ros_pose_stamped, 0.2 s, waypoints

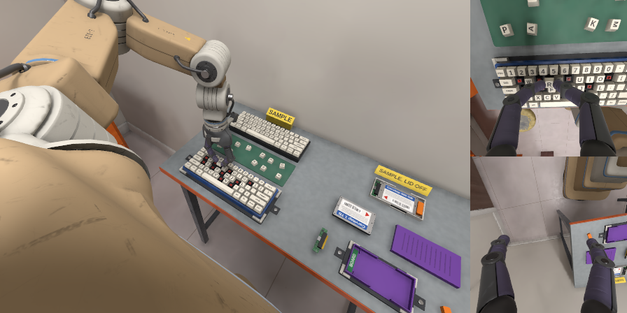R 326 -426 220, 0 0 -100, 0 100 0, 126, tips 0 -74 146, 0 74 147. L 306 394 55, -1 0 -100, 22 -98 0, 11, tips 0 15 146, 0 -12 146. Base. Head 48 50. Camera 69 57 566, 43 48 -77, 74 -67 0
right_pose: {position: {x: 0.3264, y: -0.4257, z: 0.2202}, orientation: {x: 0.000, y: -1.000, z: 0.000, w: 0.001}}
right_gripper: {position: 0.1261}
right_thumb: {thumb_x: 0.0000, thumb_y: -0.0744, thumb_z: 0.1461}
right_index: {index_x: 0.0000, index_y: 0.0736, index_z: 0.1467}
left_pose: {position: {x: 0.3058, y: 0.3944, z: 0.0555}, orientation: {x: -0.994, y: -0.110, z: 0.002, w: 0.001}}
left_gripper: {position: 0.0110}
left_thumb: {thumb_x: 0.0000, thumb_y: 0.0153, thumb_z: 0.1457}
left_index: {index_x: 0.0000, index_y: -0.0124, index_z: 0.1464}
base: {forward: 0.0000, left: 0.0000, turn_left: 0.000}
head: {pan: 0.837, tilt: 0.874}

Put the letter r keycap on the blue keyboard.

right_pose: {position: {x: 0.3263, y: -0.4256, z: 0.2202}, orientation: {x: 0.000, y: -1.000, z: 0.000, w: 0.001}}
left_pose: {position: {x: 0.3062, y: 0.3952, z: 0.0512}, orientation: {x: -0.994, y: -0.110, z: 0.003, w: 0.001}}
left_gripper: {position: 0.0072}
left_thumb: {thumb_x: 0.0000, thumb_y: 0.0137, thumb_z: 0.1451}
left_index: {index_x: 0.0000, index_y: -0.0095, index_z: 0.1453}
head: {pan: 0.835, tilt: 0.873}
